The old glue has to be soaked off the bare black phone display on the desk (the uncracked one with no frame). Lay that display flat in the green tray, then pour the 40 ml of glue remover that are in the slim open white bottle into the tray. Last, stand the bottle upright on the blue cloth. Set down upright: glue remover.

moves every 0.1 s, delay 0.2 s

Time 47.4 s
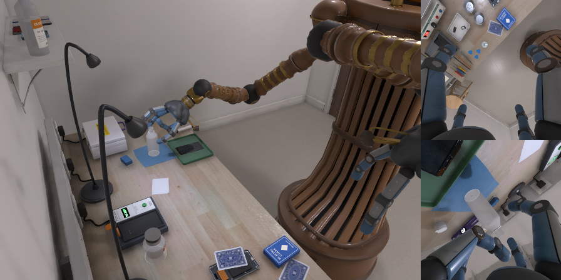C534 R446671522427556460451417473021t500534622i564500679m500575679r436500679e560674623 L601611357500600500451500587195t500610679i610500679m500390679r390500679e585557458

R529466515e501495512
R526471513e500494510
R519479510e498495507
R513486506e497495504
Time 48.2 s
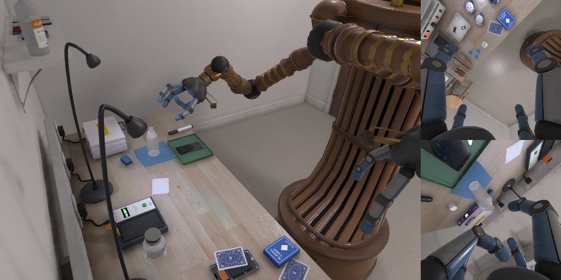C534 R463652531427556460451417473021t500534622i564500679m500575679r436500679e562671630 L601611357500600500451500587195t500610679i610500679m500390679r390500679e585557458

hold
hold
hold
hold
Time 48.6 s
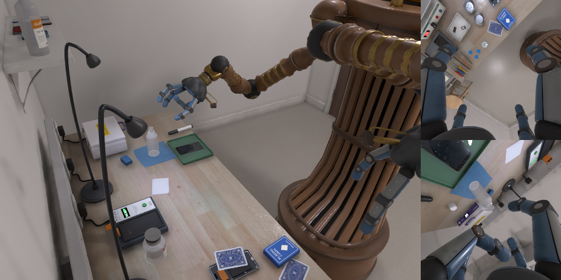C534 R463652531428556460451417473021t500534622i564500679m500575679r436500679e562671630 L601611357500600500451500587195t500610679i610500679m500390679r390500679e585557458

hold
hold
hold
hold
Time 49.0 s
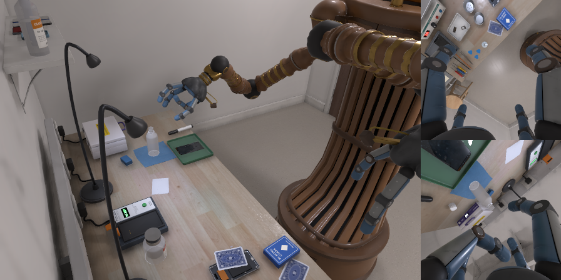C534 R463652531428556460451417473021t500534622i564500679m500575679r436500679e562671630 L601611357500600500451500587195t500610679i610500679m500390679r390500679e585557458

hold
hold
hold
hold
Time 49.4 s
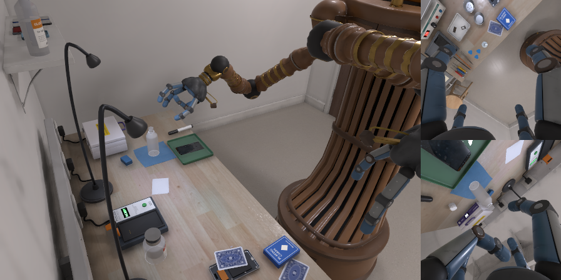C534 R463652531428556460451417473021t500534622i564500679m500575679r436500679e562671630 L601611357500600500451500587195t500610679i610500679m500390679r390500679e585557458

hold
hold
hold
hold
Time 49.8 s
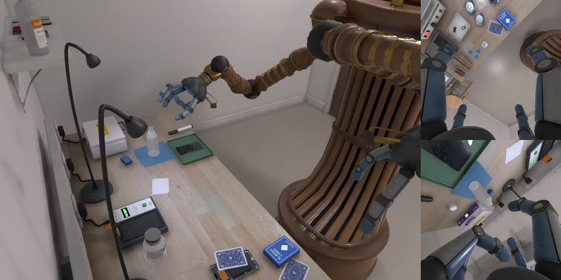C534 R463652531428556460451417473021t500534622i564500679m500575679r436500679e562671630 L601611357500600500451500587195t500610679i610500679m500390679r390500679e585557458

done
